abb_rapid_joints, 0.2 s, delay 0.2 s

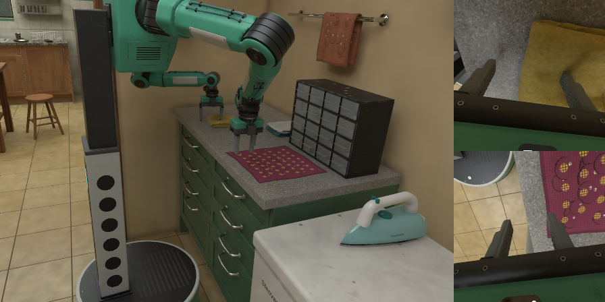R joints 78 70 -124 128 -123 54 -20, 345 -318 1011, 0 9 -100, 100 -4 -1, 51. L joints 11 35 -31 105 35 -95 112, 461 270 944, -1 0 -100, 98 -21 -1, 95. Torso joints 904. Base. Camera -233 -1357 1485, 41 83 -38, 91 -42 5
T_ROB_R: MoveAbsJ [77.8,69.9,-124.1,127.7,-123.0,54.2,-19.9], vmax, fine, tool0;
T_ROB_R: g_MoveTo 50.5;
T_ROB_L: MoveAbsJ [10.6,34.9,-31.4,105.4,35.5,-95.1,112.3], vmax, fine, tool0;
T_ROB_L: g_MoveTo 94.6;
Set_torso [904.3];
Set_base [0.0,0.0,0.0];

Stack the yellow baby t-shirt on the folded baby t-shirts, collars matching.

T_ROB_L: MoveAbsJ [10.4,34.8,-31.5,104.9,35.3,-94.5,112.0], vmax, fine, tool0;
